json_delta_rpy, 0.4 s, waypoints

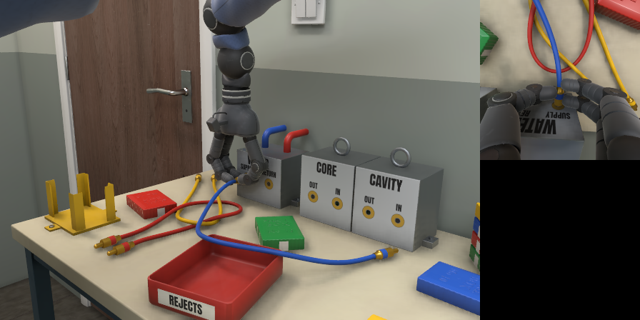R 808 -37 46, 2 0 -100, 16 99 0, 5, tips 0 -16 158, 15 10 161, -15 14 160. Camera -3 -586 362, 80 54 -26, 56 -83 0

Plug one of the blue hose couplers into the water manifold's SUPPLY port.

{"arm": {"position": {"x": 12.7, "y": -2.5, "z": 1.2}, "rotation": {"roll": 0.0, "pitch": -0.2, "yaw": -0.2}, "grip": 0.00, "thumb": {"thumb_x": 0.0, "thumb_y": 24.4, "thumb_z": -17.4}, "index": {"index_x": 0.0, "index_y": -21.5, "index_z": -14.5}, "middle": {"middle_x": 0.0, "middle_y": -21.3, "middle_z": -13.4}}}
